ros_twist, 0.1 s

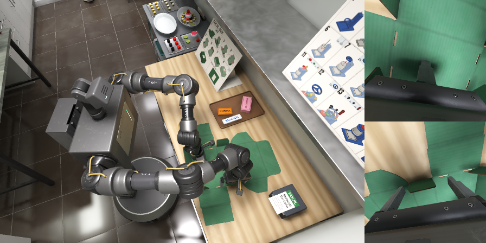R 638 -191 66, -7 -2 -100, -98 -18 7, 110. L 502 -56 17, 28 -2 -96, 19 -98 8, 0. Base. Camera 489 -530 1183, -9 53 -84, 100 2 -9

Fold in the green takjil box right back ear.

right_twist: {linear: {x: 0.000, y: -0.005, z: -0.065}, angular: {x: 0.00, y: 0.00, z: 0.00}}
right_gripper: {position: 0.110}
left_twist: {linear: {x: 0.000, y: 0.000, z: 0.000}, angular: {x: 0.00, y: 0.00, z: 0.00}}
left_gripper: {position: 0.000}
cmd_vel: {linear: {x: 0.000, y: 0.000}, angular: {z: 0.00}}
